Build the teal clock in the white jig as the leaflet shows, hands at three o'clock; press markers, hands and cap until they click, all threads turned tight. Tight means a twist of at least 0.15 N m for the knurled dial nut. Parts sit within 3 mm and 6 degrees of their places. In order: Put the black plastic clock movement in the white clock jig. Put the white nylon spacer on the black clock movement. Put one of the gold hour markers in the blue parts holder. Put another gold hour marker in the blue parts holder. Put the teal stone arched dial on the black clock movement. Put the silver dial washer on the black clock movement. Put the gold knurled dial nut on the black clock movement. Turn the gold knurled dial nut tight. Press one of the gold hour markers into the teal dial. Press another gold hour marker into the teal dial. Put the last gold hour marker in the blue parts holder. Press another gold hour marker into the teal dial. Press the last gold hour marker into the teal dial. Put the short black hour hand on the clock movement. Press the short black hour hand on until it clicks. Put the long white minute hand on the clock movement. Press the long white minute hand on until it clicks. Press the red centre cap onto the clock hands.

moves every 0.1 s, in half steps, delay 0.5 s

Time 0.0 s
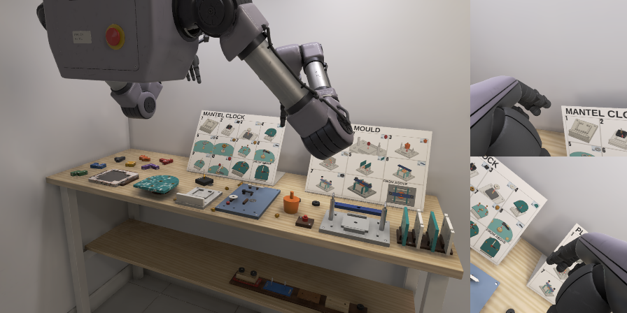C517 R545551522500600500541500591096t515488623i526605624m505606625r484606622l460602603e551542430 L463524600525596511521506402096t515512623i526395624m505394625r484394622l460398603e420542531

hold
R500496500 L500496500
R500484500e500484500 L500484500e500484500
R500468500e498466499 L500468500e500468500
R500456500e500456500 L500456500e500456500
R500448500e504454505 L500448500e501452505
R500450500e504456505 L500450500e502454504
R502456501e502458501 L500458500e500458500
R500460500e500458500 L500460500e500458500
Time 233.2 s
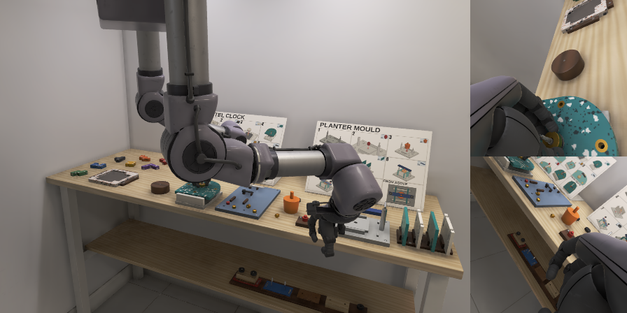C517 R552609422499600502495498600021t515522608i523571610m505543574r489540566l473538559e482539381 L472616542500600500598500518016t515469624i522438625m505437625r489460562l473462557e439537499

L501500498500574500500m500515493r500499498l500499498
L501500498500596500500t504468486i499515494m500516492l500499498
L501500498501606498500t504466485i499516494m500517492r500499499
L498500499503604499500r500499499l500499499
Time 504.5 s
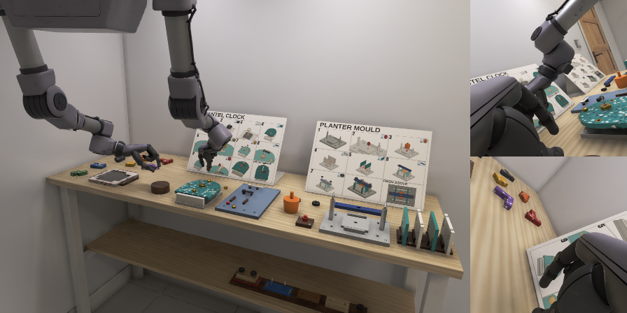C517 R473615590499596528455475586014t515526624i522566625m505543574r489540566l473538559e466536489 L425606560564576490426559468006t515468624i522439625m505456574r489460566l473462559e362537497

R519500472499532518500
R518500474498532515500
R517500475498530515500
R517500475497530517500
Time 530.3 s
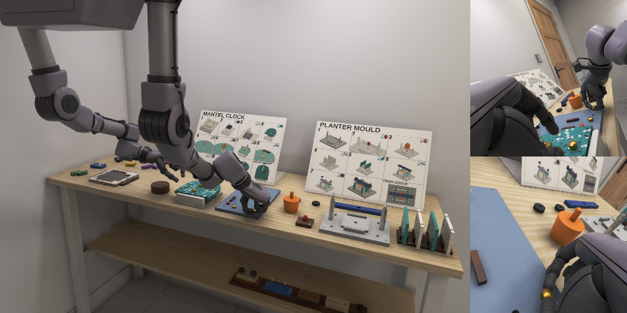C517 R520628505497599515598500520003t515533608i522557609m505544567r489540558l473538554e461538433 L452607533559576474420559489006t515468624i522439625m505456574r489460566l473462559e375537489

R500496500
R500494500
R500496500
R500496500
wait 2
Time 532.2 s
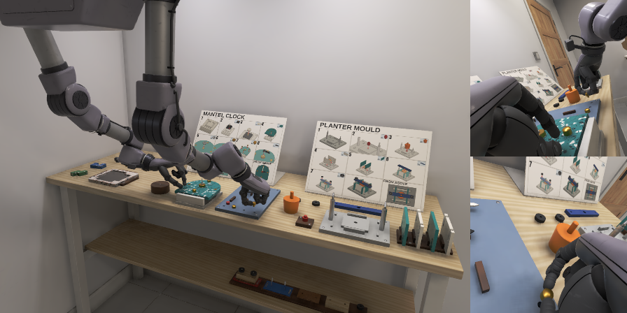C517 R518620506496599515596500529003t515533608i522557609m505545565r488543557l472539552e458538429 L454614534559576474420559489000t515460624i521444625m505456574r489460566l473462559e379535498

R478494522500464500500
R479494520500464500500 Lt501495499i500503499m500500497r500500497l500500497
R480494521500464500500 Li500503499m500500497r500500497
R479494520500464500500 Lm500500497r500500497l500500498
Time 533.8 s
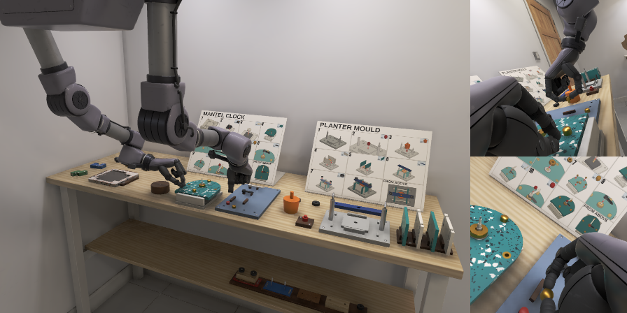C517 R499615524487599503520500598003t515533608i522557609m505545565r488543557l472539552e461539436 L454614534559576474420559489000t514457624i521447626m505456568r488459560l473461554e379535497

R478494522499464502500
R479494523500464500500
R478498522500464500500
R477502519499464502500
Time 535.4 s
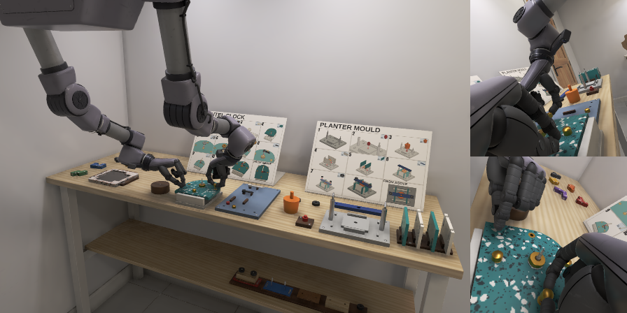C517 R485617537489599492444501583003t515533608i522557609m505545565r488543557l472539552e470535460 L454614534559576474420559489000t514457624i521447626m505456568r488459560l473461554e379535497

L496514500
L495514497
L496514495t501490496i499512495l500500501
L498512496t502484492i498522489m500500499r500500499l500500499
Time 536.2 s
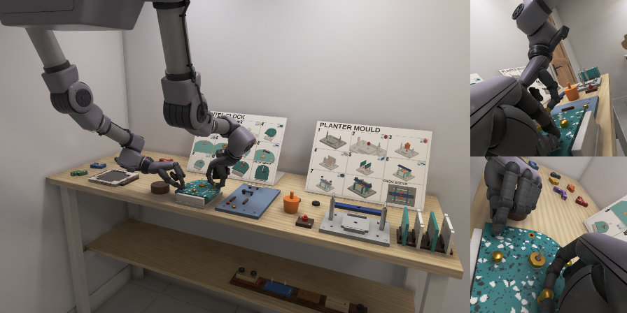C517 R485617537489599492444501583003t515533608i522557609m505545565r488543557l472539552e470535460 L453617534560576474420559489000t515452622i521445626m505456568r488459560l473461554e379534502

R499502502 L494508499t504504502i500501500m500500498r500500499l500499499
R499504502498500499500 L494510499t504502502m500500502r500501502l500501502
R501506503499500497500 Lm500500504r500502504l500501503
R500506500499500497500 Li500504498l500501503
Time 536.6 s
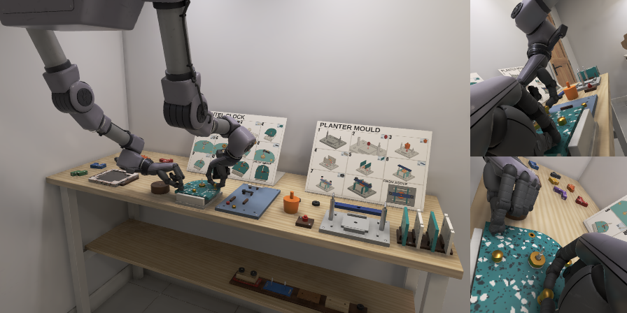C517 R485617537489599492444501583003t515533608i522557609m505545565r488543557l472539552e470535460 L453618533560576474420559489000t511449620i521452623m505456565r488458557l472460552e380534503

L498508496i500505498m500501503r500501503l500501502
Lt504503502l500501502
Lt504502502i500507498
Lm500500502
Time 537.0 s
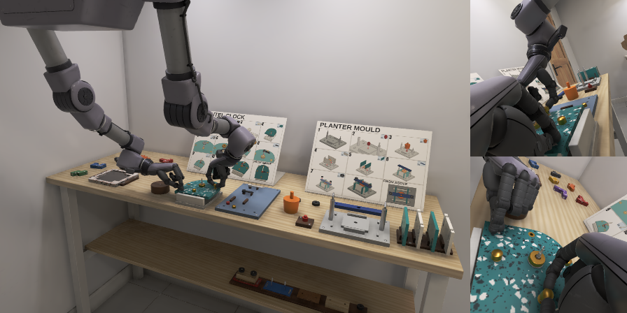C517 R485617537490599491444501583003t515533608i522557609m505545565r488543557l472539552e470535461 L453618533560576474420559489000t512448620i521449625m505456566r488458559l473461553e380533504

hold
hold
R500502500501500498500t502504498i500496499
hold
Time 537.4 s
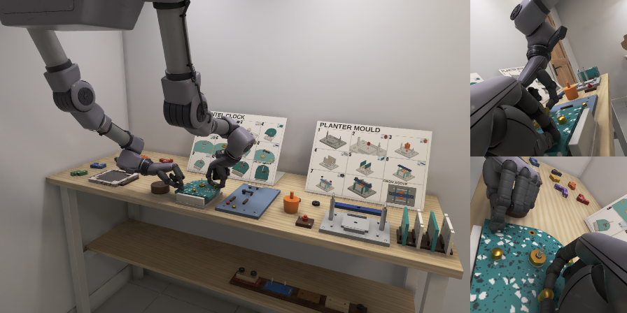C517 R485618537491599491444502583003t515533608i522557609m505545565r488543557l472539552e469535461 L453618533560576474420559489000t512447620i521448625m505456568r489459562l473462556e380533505

R501502498
R501504498
hold
hold
hold
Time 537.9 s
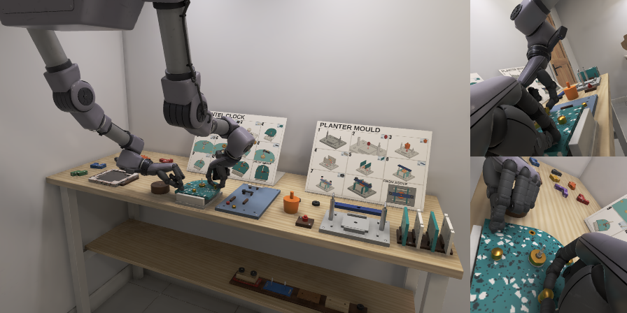C517 R485618537491599492444502583003t516533608i522557609m505545565r488543557l472539552e469535461 L453618533560576474420559489000t512447620i521448625m505456569r489459562l473462556e380533504

Rt501508497i499492496m500500501r500499501l500500501
Rt502514494i499487492
Rt502518492i499484489m500500499l500501500
Rr500501499l500501499
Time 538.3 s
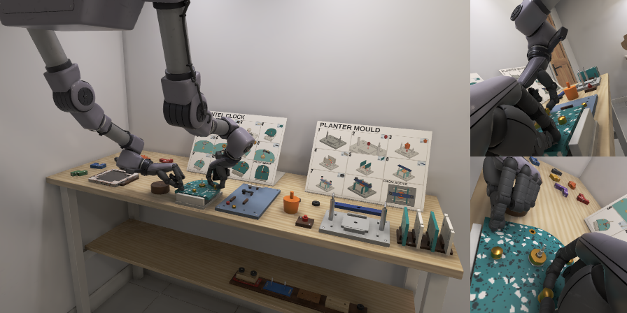C517 R485618537491599492444502583003t516533607i522557610m505545565r488543557l472539552e469535461 L453618533560576474420559490000t512447620i521448625m505456569r489459562l473462556e380533504

Rt503518491i499483489
Rm500500499r500501498l500500499
hold
hold
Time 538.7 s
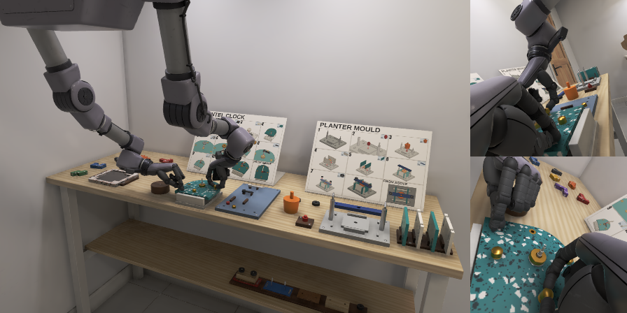C517 R485618537491599492444502583002t516533608i522556610m505545565r488542558l472539553e469535461 L453618533560576474420559490000t512447620i521448625m505456569r489459562l473462556e380533504

R501502498t505522488i499479485
R501504498t505523487i498478483
R500508496t505524487i498477483
R500510496
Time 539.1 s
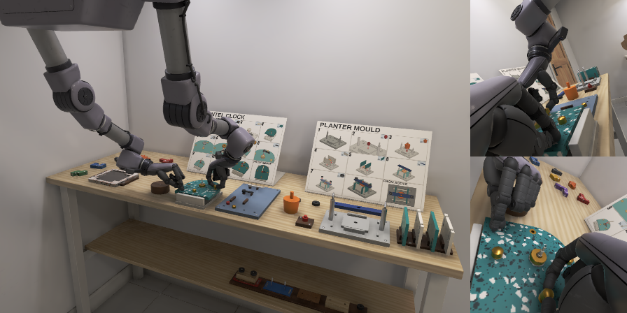C517 R485618537491599492444502583002t515534608i522557610m505545563r488543556l472540551e469535461 L453618533560576474420559489000t512447620i521448625m505456569r489459562l473462556e380533504

R500514493
R499516490
R499518490 L498508496
R500520488498500499500
R500516488
R498518487
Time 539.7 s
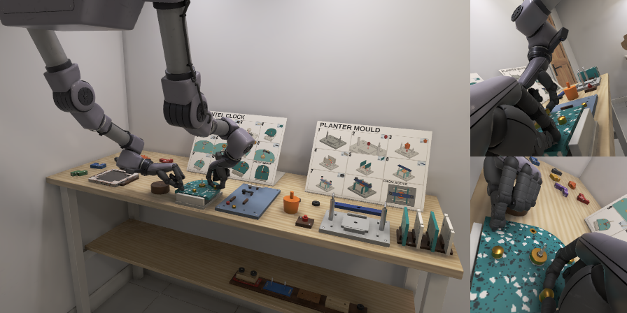C517 R485619537491599492444502583002t515534608i522557610m505545563r488543556l472540551e469534461 L453618533560576474420559490000t512447620i521448625m505456569r489459562l473462556e380533504

hold
hold
R500516488t504522488i498479485
R501512491t504520490i498480487
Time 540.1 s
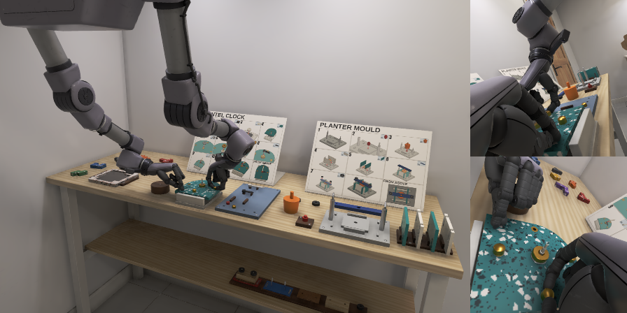C517 R485620537491599492444502583002t514534608i522557610m505545563r488543556l472540551e469534461 L453618534560576474420559490000t512447620i521448626m505456569r489459562l473462556e380533505

R500510493t504519490i499481487
R500506496t504518491i499482488
hold
Ri499482489
Rt504517492i499483489
hold
Rt504516492i499484490
R500504496t503515493i499485491 L499504497
R501504498t503514494 L504498498
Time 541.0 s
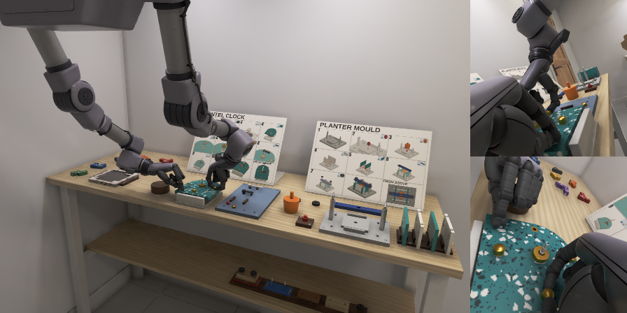C517 R485620537491599492444502583002t514534608i522557610m505545563r488543556l472540551e469534461 L453618534560576474420559490000t512447620i521448626m505456569r489459562l473462556e380533504

R500502500t503513494i499486492 L505496499
Rt502510496i499490494 L506494501
Rt501504498i500496498 Lt504499500i499507497m500500499l500500499
Rt500499500i500501500 Lt505497499i500508496r500499499
Lt505495499i499508496l500499499
R500500500t500499500i500501500 Lt505494498i499509496m500500499r500499498l500499499
Rt500499500i500501500 Lt505493498i499509496m500500498r500500498l500499499
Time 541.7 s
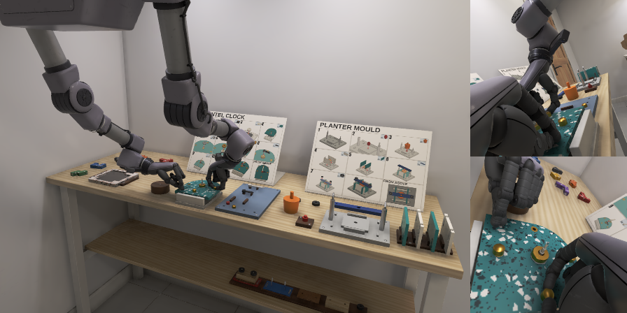C517 R485620537492599491444502583002t514534608i522556610m505545563r488543556l472540551e469534461 L454617534559576474420559489000t511450622i521450625m505456569r489459562l473462556e380534502

Rt500497500i500503500 Lt505496499i500507497m500500497r500499497l500499498
Rt501492502i501509500m500499503r500499503l500499502 Lt504503501i500499500m500500497
Rt501493501i501509500m500500506r500499505l500499504 Lt503503501m500500498r500500499l500500499
Rt501496500i500506500m500500506r500499505l500499504 Lt503503500m500501500r500501501l500501500
Rt501499499m500500506r500499506l500499505 Lt503503500i500501500m500501501r500501502l500501501
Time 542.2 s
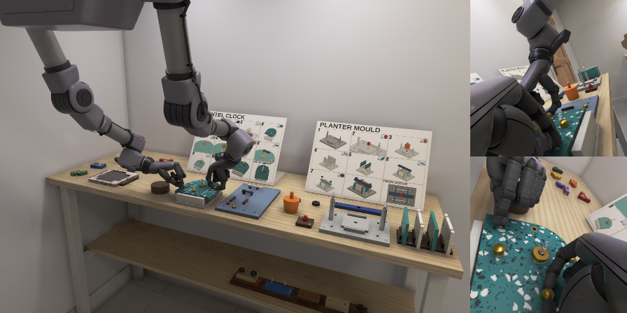C517 R485620537492599491444503583004t514532608i522558610m505545563r488543556l472540551e469534461 L454617534559576474420559489000t511450622i521452624m505456568r488458560l473461554e380534502

Rt501501500m500499505r500499505l500499504 Li500501500m500500502
Rm500499504r500499504l500499503 Lt502503501i500500501l500500501
Rt500501500l500499502 Lm500500501r500500501l500500501
Rr500499501 Lt502503501
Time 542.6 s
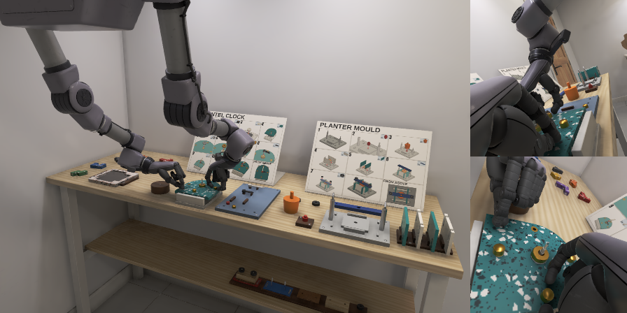C517 R485620537492599491444503583015t515525609i523567610m505544568r488542560l473539555e469534461 L454617534559576474420559489000t511451622i521449625m505456566r488458558l472461553e380534502

R500496500
R500492500 Li500499500
R500486500
R500484500
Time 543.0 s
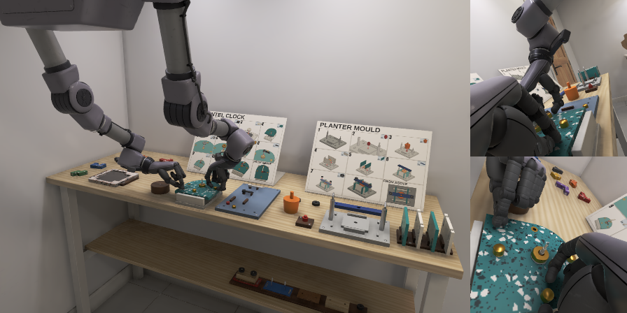C517 R485620537492599491444502583014t516526609i523567610m505543574r489541565l473538559e469534461 L454617534559576474420559489000t511452621i521450625m505456568r488459560l473461554e380534502

R500490500 Lt502503500
hold
hold
R500500500 Li500498501
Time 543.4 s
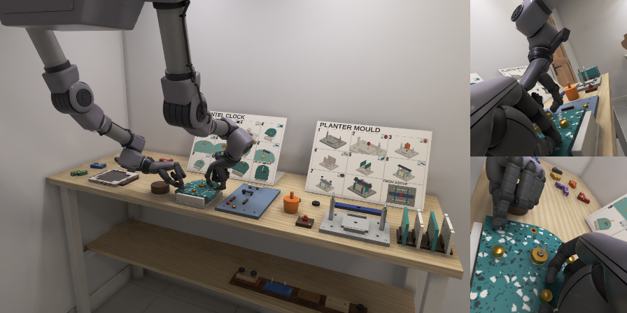C517 R485618537492599491444502583014t515527608i523567610m505543574r489540566l473537559e469535460 L454617534559576474420559489000t511453621i521450625m505456568r488459560l473461555e380534502

Lt501502501
R500498500 L500496500
R500488500 L500484500
R498478499 L501470498
R498474499 L501452498t502494498i500507497
R500474500 L501438498t503487495i499514493m500500499r500500499l500500499
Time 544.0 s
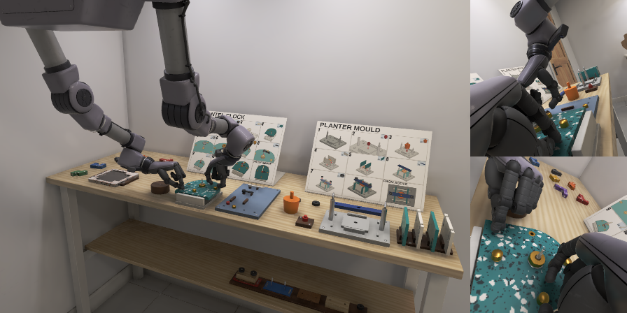C517 R485617537492599491444502583014t515527608i523567610m505543574r489540566l473537559e468535460 L454617534559576474420559489000t511454620i521449626m505456568r488459560l473461555e380534502

R502482501 L500440500t502489496i499512494m500500497r500499497l500499498
R500494500 L500454500t502499499i500501499
L500474500t502504501i500495502m500500497r500499497l500499498
L501492498t502505501m500499500r500501500l500500499
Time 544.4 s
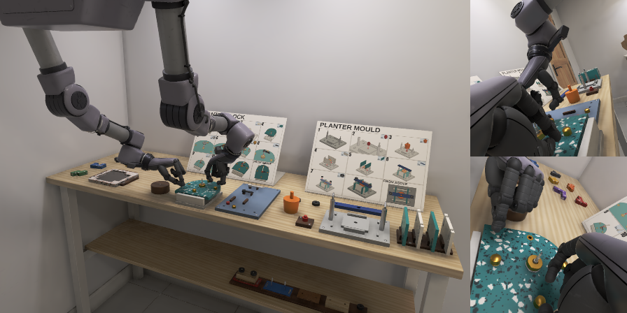C517 R485613537492599491444503583014t515527608i523567610m505543574r489540566l473537559e467535458 L454611534559576474420559490000t511455621i521449626m505456568r488459560l473461555e377536493

Lm500500502r500501502l500501501
Ll500501502
Lt498511501i500497501m500500506r500501506l500501505
Lt498513502i501490503m500500506r500501506l500501505
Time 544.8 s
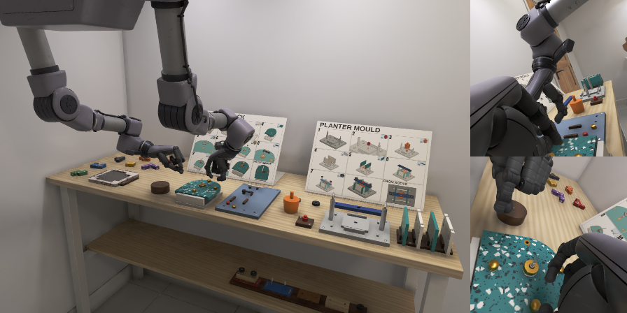C517 R485610537492599491444502583014t515527608i523567610m505543574r489540566l473537559e467536458 L454601534559576474420558489000t510453620i521451624m505456565r488458557l472460553e376537485

Lt501526505i502473504m500500506r500501506l500501505
Lt502539503i504460500m500500504
Lt502542500i504461497
Lt503531497
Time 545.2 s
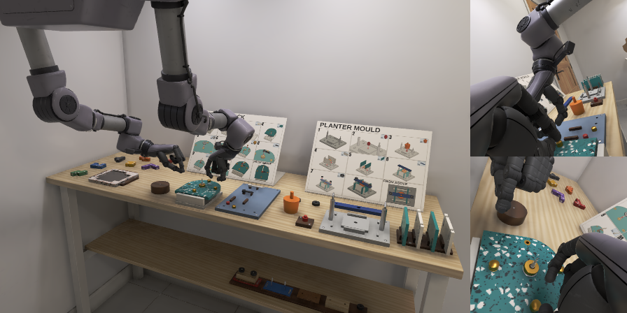C517 R485611537492599491444502583014t515527608i523567610m505543574r489540566l473537559e467536458 L454600533559576474420559489000t511457621i521448626m505456567r488459560l473461554e376537485

Li502483496
Lt502506499
hold
Lt501501500
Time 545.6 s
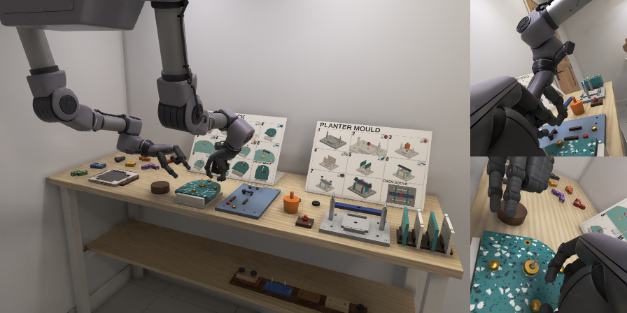C517 R485611537492599491444502583014t515527608i523567610m505543574r489540566l473537559e467536458 L454600533559576474420559489048t511496625i524411629m505456574r489460566l473462559e376537485

Lt501499500
hold
B501500496
B502501487
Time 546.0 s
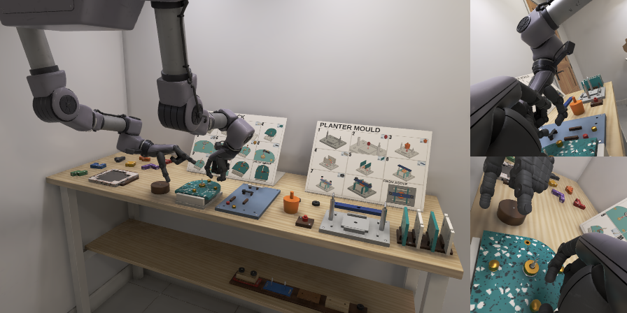C517 R485611537492599491444502583014t515527608i523567610m505543574r489540566l473537559e467536458 L454600533559576474420559489072t514513623i526396625m505456574r489460566l473462559e376537485

B502501477
B503501467
B505501459
B506501450
B506501443
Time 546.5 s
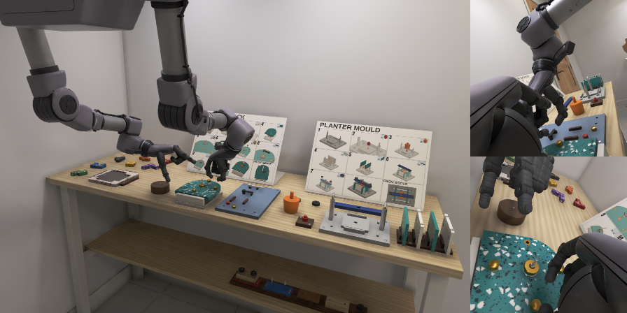C517 R485611536492599491445502583014t515527608i523567610m505543574r489540566l473537559e467536457 L455601533559576473420559490071t515512623i526395625m505456574r489460566l473462559e376537486

B507502436
L500500500 B508502431
B508502427
B508502422
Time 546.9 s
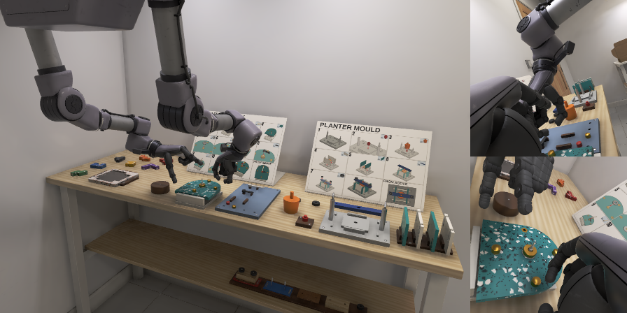C517 R495611530491599492454502589014t515527608i523567610m505543574r489540566l473537559e468536452 L464601530556576467419559499071t515512623i526395625m505456574r489460566l473462559e381537491

B509502419
B509502419
B509502418
B509502420
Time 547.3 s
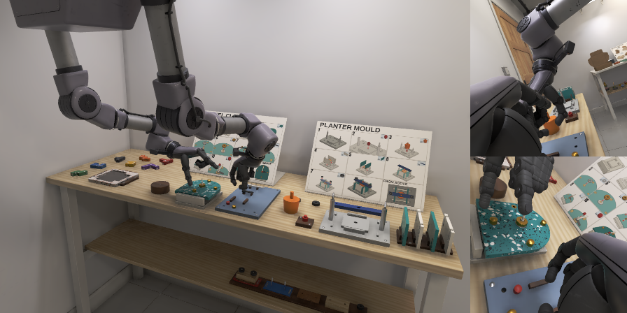C517 R509610515489599495472502596014t515527608i523567610m505543574r489540566l473537559e468536443 L479601521548576457420559514071t515512623i526395625m505456574r489460566l473462559e391537499

B509501422
B508501425
B508502427
B507502434
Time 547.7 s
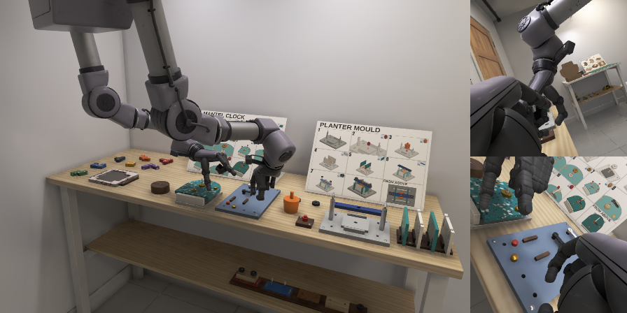C517 R523610492488599497496502600014t515527608i523567610m505543574r489540566l473537559e466536433 L495600506537576447426559533071t515512623i526395625m505456574r489460566l473462559e405537506

B507502439
B506501447
B505501454
B504501464
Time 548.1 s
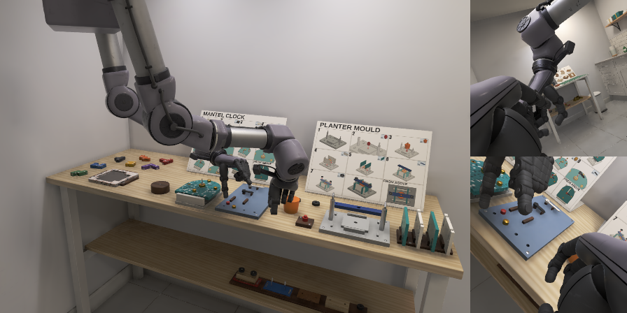C517 R532610465488599500522502598014t515527608i523567610m505543574r489540566l473537559e462536424 L508601485522576439437559551071t515512623i526395625m505456574r489460566l473462559e419537509

B503501471
B502501482
B501500491
hold
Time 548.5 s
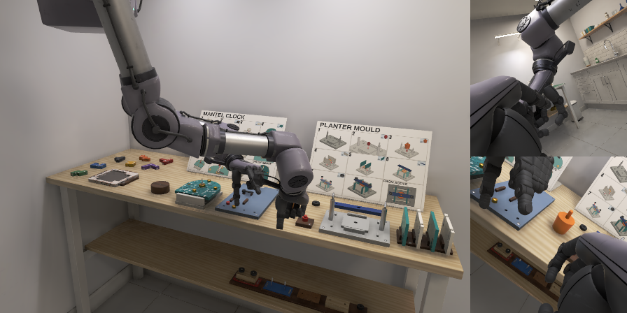C517 R534611450488599502536502593014t515527608i523567610m505543574r489540566l473537559e458536418 L513600473512576436445559560071t515512623i526395625m505456574r489460566l473462559e429537509

hold
hold
hold
hold
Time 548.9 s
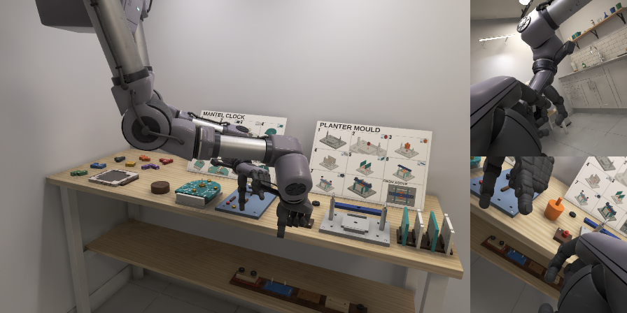C517 R533611441488599503543502590014t515527608i523567610m505543574r489540566l473537559e456536417 L515601466507576436450559564071t515512623i526395625m505456574r489460566l473462559e433537509

hold
hold
hold
L499500502t500498501i500501500
L493500508503502499500t500490502i499504501
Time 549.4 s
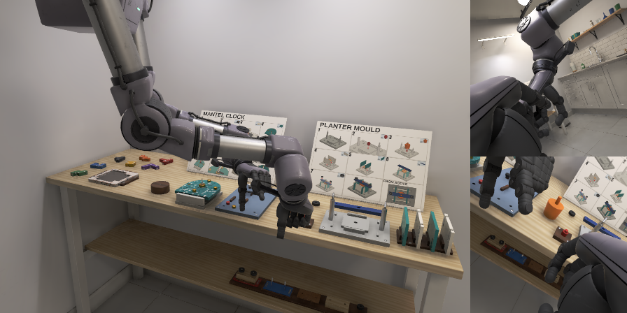C517 R533611441488599503543502590014t515527608i523567610m505543574r489540566l473537559e456536417 L515600466507576436450559564071t515512623i526395625m505456574r489460566l473462559e433537509

L487502518506504501500t500487502i499507501
L481504528508504502500t500486499i499507500
L474506536511506502500t500489495i499506499
L468506541513508501500t501490490
L465508547515510502500t501491487i500504497
L462508552515512502500t500490488i499506493
L461508553515512502500t500490493i500509489
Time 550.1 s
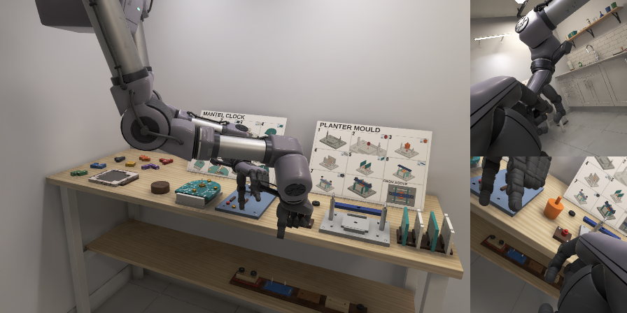C517 R533611441488599503543502590014t515527608i523567610m505543574r489540566l473537559e456536417 L512601471505579439451555568051t515497624i525406627m505456574r489460566l473462559e431538510

L458508554517510503500t500490497i500510486
L459508552517510503500i499509490
L461508553517510503500t500495500i499509495
L461508553515512502500i499510499
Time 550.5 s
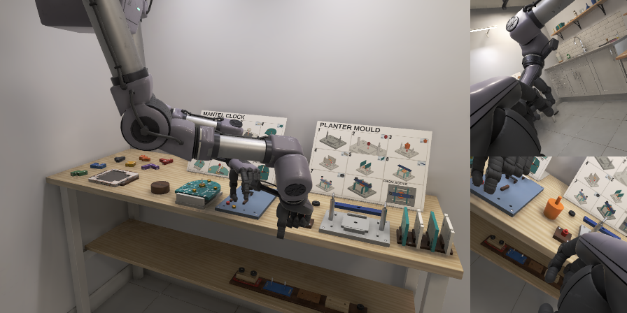C517 R533611441488599503543502590014t515527608i523567610m505543574r489540566l473537559e456536417 L505603480501585447456548576037t516486611i524413624m505456574r489460566l473462559e425538514

L459508552515512502500i500505500
L460508551517510503500i500505500
L460508551517510503500
L460510555517512503500t500499500
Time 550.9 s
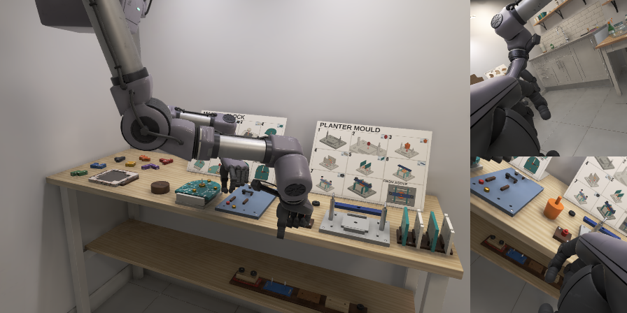C517 R533611441488599503543502590014t515527608i523567610m505543574r489540566l473537559e456536417 L496605492495591458461537584021t516476608i523425610m505456574r489460566l473462559e419538520

L460510555517512503500t500502499i500501499
L459508552517510503500t500498499i500505498m500500499r500500499l500500499
L460508551517510503500t500499500i500501500m500501500r500500501l500500501
L459510552517510503500t500498500i500502500r500501500l500501500
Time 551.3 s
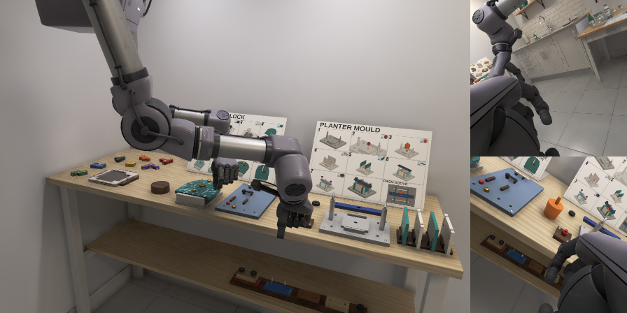C517 R533611441488599503543502590014t515527608i523567610m505543574r489540566l473537559e456536417 L486607505491595471468525592015t516475609i523433610m505456574r489460566l473462559e414538526

L462508552515510502500i500498501m500500501r500500501l500500501
L462510547515510502500
L469512540512508503500
L475516529511506502500
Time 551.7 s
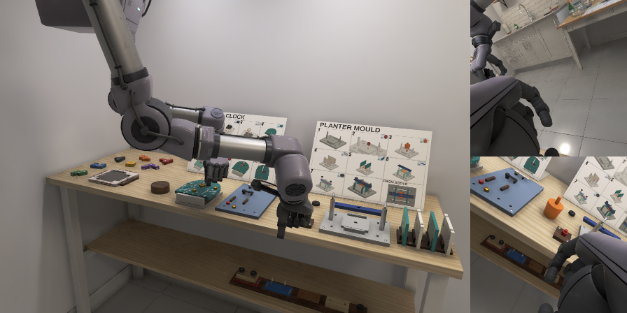C517 R533611441488599503543502590014t515527608i523567610m505543574r489540566l473537559e456536417 L478608516487598483474514596013t516474608i522436609m505456574r489460566l473462559e408536532

L484518523509506501500
L489516514
L496510507
hold
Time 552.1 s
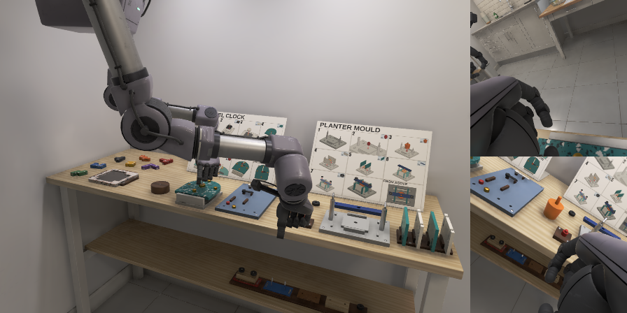C517 R533611441488599503543502590014t515527608i523567610m505543574r489540566l473537559e456536417 L470611526485599494481503598013t516473608i523434610m505456575r489460566l473462560e404534536

hold
hold
L499510495
L497518489
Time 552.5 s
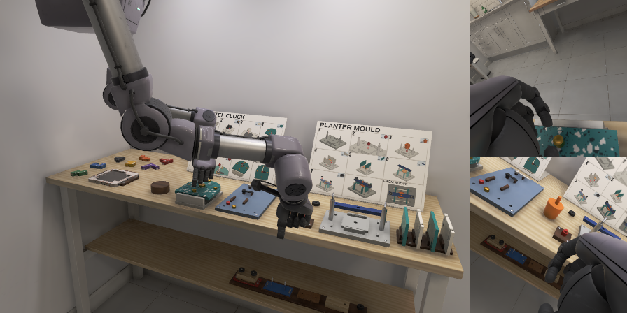C517 R533611441488599503543502590014t515527608i523567610m505543574r489540566l473537559e456536417 L467614530484599498484499599013t516473608i523434610m505456575r489460567l473462560e403534537

L497520489
L499516495
L499516497
L501514498
L500508500502500501500
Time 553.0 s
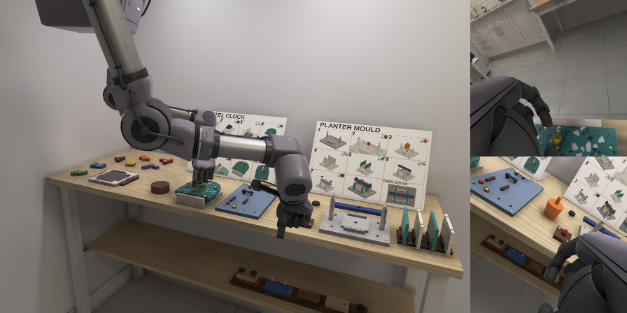C517 R533611441488599503543502590014t515527608i523567610m505543574r489540566l473537559e456536417 L467615530484599498484499599013t516473608i523434610m505456575r489460567l473462560e404535536

hold
hold
L502500501
Lt500498500i500502500
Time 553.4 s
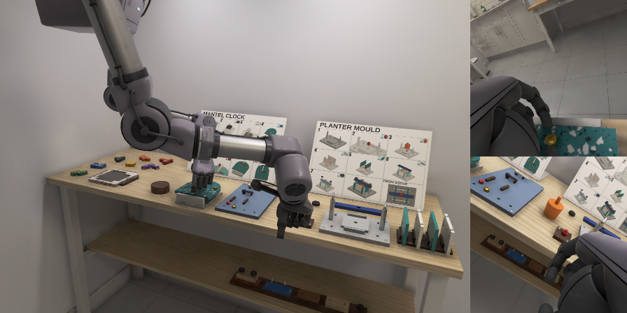C517 R533611441488599503543503590014t515527608i523567610m505543574r489540566l473537559e456536417 L467619528484599498483500599013t516473608i523434610m505456575r489460567l473462560e406535534

Lt500495500i500505500
hold
Li500505500
Lt500498500i500505500
Li500505500
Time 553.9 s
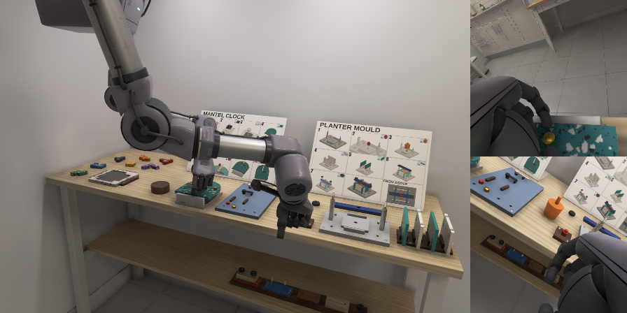C517 R533611441488599503543502590014t515527608i523567610m505543574r489540566l473537559e456536417 L467620528484599499483499599013t516473608i523434610m505456575r489460567l473462560e406535534

Lt500498500i500505500
Lt500501500i500501499r500500499
Lt500498499i500503498m500500498r500500498l500500498
Lt501495497i500505496m500500497r500500497
